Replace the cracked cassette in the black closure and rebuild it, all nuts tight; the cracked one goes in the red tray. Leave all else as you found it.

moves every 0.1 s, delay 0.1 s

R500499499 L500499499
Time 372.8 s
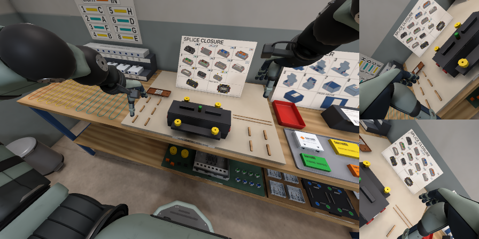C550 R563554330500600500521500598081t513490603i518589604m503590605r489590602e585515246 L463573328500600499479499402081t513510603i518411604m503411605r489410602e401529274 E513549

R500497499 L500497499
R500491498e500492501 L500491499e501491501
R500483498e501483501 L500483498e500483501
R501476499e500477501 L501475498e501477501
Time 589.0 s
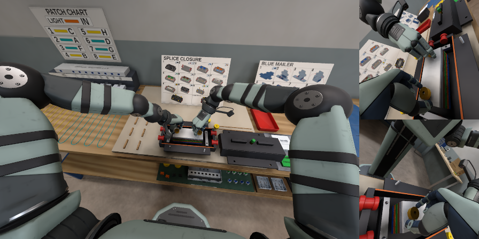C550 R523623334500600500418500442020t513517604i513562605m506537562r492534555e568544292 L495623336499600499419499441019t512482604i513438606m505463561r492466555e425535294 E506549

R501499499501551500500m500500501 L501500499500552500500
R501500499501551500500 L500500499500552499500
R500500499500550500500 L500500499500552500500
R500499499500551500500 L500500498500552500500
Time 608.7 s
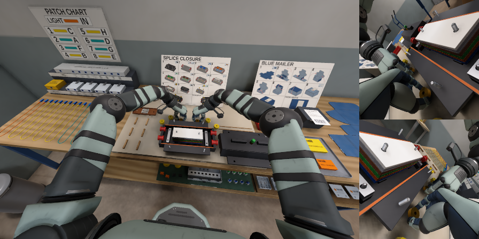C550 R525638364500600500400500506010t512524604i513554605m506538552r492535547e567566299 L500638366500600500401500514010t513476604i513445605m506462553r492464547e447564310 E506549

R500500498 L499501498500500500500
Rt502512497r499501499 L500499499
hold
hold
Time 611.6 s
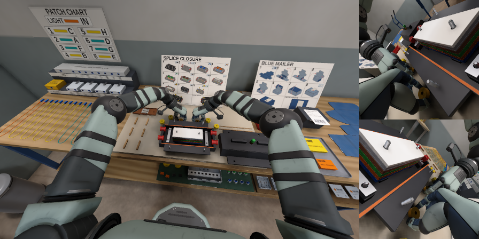C550 R525639364500600500400500507013t513521604i513556605m506538552r491536546e568566299 L500640366500600500401500514013t511478604i513443605m506462553r492464547e447565311 E506549

Ri500504500 Lt500503500i500496500
hold
Ri500503500
hold
hold
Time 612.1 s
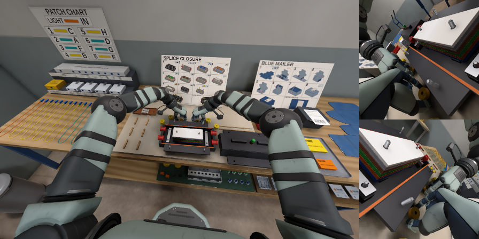C550 R525639364500600500400500507017t513519604i513559605m506538552r491536546e568567299 L500640366500600500401500514017t511481604i513440605m506462553r492464547e447565311 E506549

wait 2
R500498498 L500498499
R500495498i500499500 L500496499i500501500
R500488498i500499500m500499503r500499502 L500489498t501501500m500501503r500501502
R500479498m500500505r501498505 L500479498m500500505r500502505
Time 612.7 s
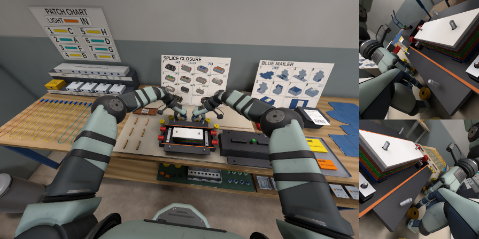C550 R525638364500600500400500507017t513519604i513560605m506538552r491536547e568566299 L500639366500600500401500514017t511481604i513440605m506462553r492464547e447565311 E506549

R500469498m500500505r501498506 L500467498m500500505r500502505
R500459499i500501500m500500505r500498505 L500459498m499500505r500501505
R499460498m500500504r500499504 L499460498m499501504r500500504
R499469498m500499504r500500503 L499469498m500500502
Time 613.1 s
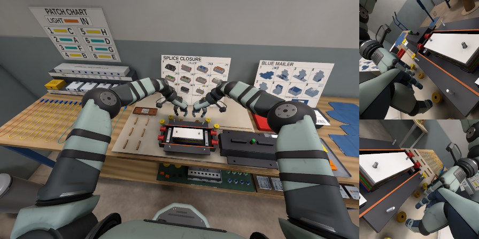C550 R525624364500600501400500507017t513519604i513560605m506537559r492534553e569559298 L500625366500600500401500513017t512481604i513440605m505463559r492466553e446558309 E506549

R500482499 L500481499m500500502
R500492500
R500498499 L500498499
Lm500500501
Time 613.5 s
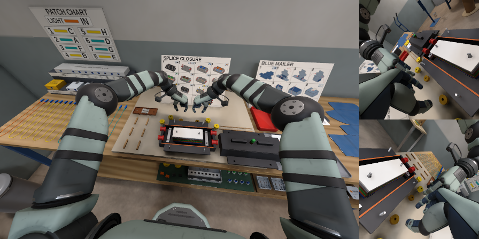C550 R524618364500600500400500507017t513519604i513560605m506536562r492534555e568554296 L500618366500600500401500513017t512481604i513440605m505463561r492466555e446553308 E506549

hold
hold
R498500494500506500500t500497500i500502500 L495498496500495500500t501502500i500498500
R495500489500514500500t500494500i500506500 L488496493500489500500t501505500i500495500
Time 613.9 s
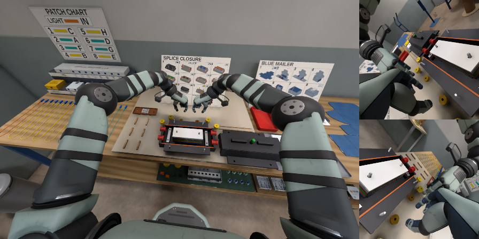C550 R524618364500600500400500509018t513518604i513561605m506536562r492534555e569553296 L499618366500600500401500511018t512482604i513440605m505463562r492466555e444552307 E506549

R492499482500524500500t500491500i500509500 L479493487500480500500t500508500i500491500
R488498477500532500500t500489500i500510500 L473491483500473500500t500510500i500490500
R486497474500537500500t500488500i500511500e525489485 L468489480500469500500t500511500i500489500
R486498474500538500500t500488500i500511500 L466489480500468500500t500512500i500489500e456482476
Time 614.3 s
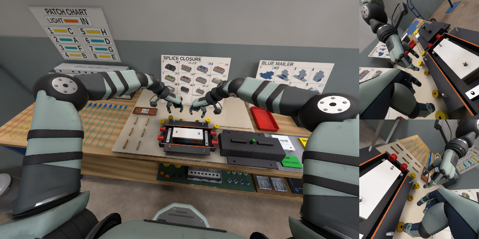C550 R520617356500600499413500550035t513507604i513573605m506536562r492534555e580547290 L489615360500600500403500476034t513492605i513428605m505463562r492466555e428542300 E506549

R487499475501538500500t500492500 L466490481500467500500t500509500i500492500
R487499476501538499500 L467490481500467500500
R486498476500538499500 L467490480500466500500
R486498475500538500500 L466490480500466500500
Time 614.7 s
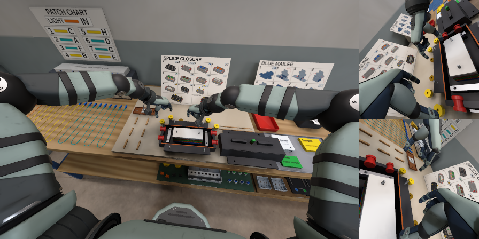C550 R514617345500600500452501588047t513499604i513580605m506536562r492534555e579541287 L476611352500600500426500433047t513501605i513421605m505463562r492466555e413535288 E506549

R487498475500538500500 L466490480500467500500
R488498477501536500500 L468489481500467500500
R490499482501528500500e461493504 L469490481500468500500
R494499487500520500500e472498503 L471491482500470500500
